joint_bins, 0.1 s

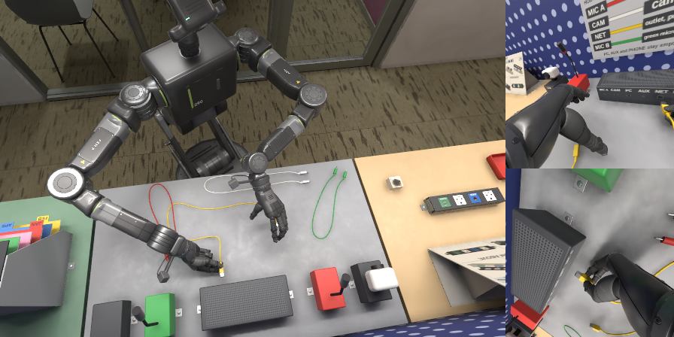R joints 89 68 -101 96 -89 35 -28, 581 -305 874, 67 70 -26, -1 -33 -94, 4, tips 18 47 121, 22 70 128, 2 64 124, -9 33 67, -19 34 61. L joints 90 9 -93 91 -151 67 -72, 581 -119 932, 29 -39 -88, -96 -12 -27, 96, tips 15 12 123, 21 -106 124, 4 -106 125, -13 -107 122, -28 -104 102. Torso joints 245. Base. Camera 734 -307 1851, -34 28 -90, 61 79 2

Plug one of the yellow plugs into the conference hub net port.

128 128 128 128 128 128 128 0 128 128 128 128 128 128 128 128 128 128 128 128 128 128 128 128 128 128 128 128 128 128 255 128 128 128 128 128 128 128 128 128 128 128 128 128 128 128 128 128 128 128
